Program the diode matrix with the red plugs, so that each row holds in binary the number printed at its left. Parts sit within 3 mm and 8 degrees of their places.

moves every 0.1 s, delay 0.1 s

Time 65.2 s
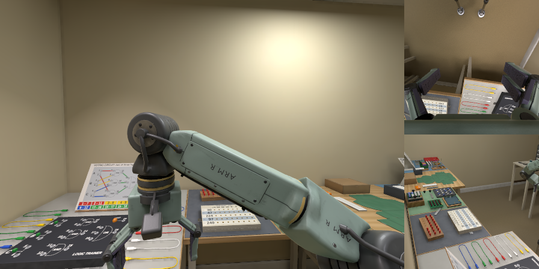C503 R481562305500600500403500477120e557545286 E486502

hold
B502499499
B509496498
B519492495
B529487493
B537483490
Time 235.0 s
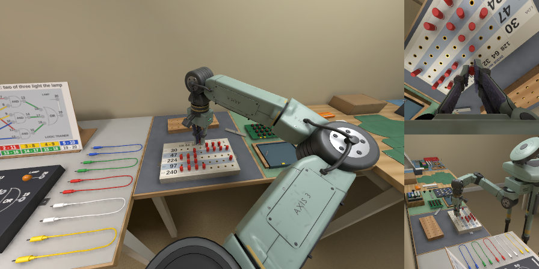C540 R500592352500600500421500562009e567547294 E492540

R500502500
R499505499
R499509499
R500512500
R500514500
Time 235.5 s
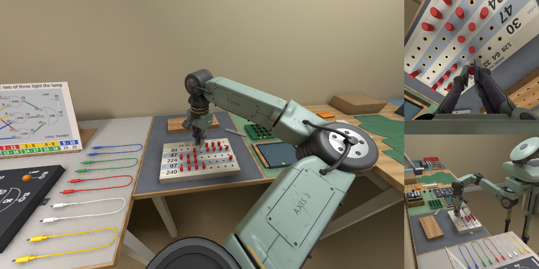C540 R500594352500600500421500562009e567548294 E492540

R500517500
R500518500
R500517500
R500513500
hold
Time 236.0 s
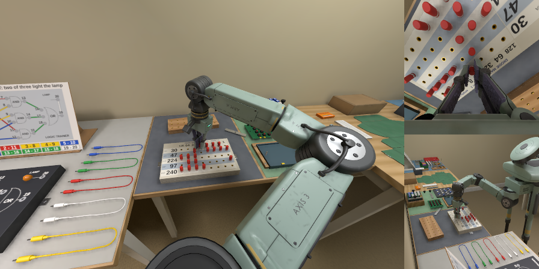C540 R500598353500600501421500561009e568550295 E492540

hold
R500507500
R500502500499500501510
R500501500499500501509
hold
R500499500
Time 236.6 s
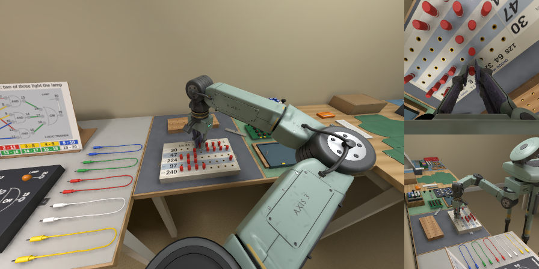C540 R500598352500600500421500561020e568550294 E492540

hold
hold
hold
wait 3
R500496500
R500491500
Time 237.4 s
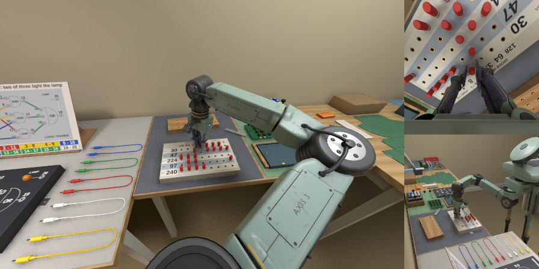C540 R500598352500600500421500561018e568550294 E492540

R500484500
R500479501
R499472504
R498468509
R496469518
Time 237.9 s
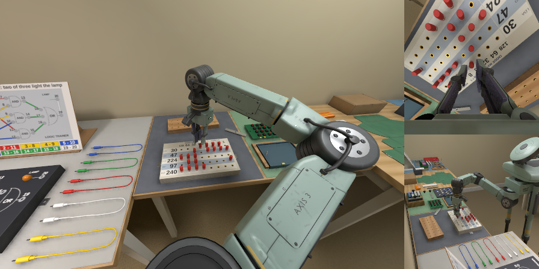C540 R500587353500600500421500561018e565544295 E492540

R494471528
R493477534
R492483537
R493490534
R494495528
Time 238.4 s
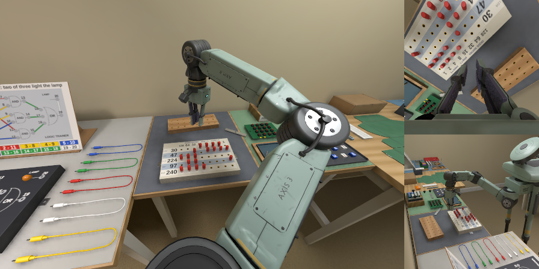C540 R497574369499600499421500561018e553540305 E492540

R496498520
R497499514501500499500
R499500508
hold
hold
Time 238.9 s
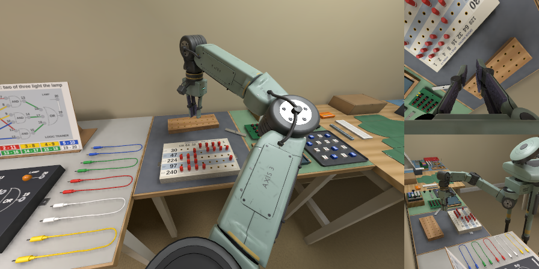C540 R495573377500600500421500561018e548540309 E492540

hold
hold
hold
hold
hold
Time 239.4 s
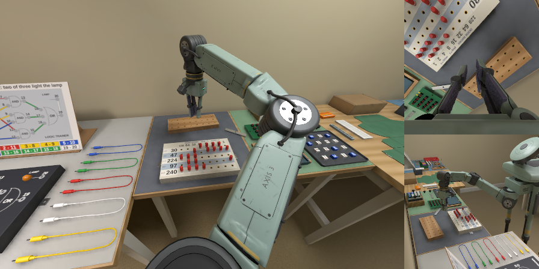C540 R495573377500600500421500561018e548540309 E492540

hold
hold
hold
hold
hold
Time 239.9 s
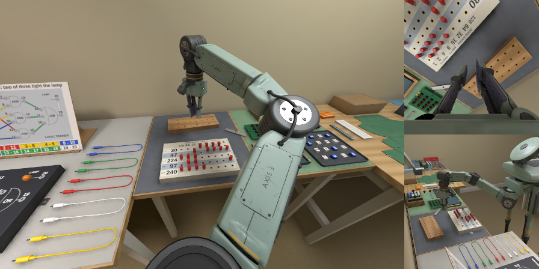C540 R495573377500600500421500561018e548540309 E492540

done
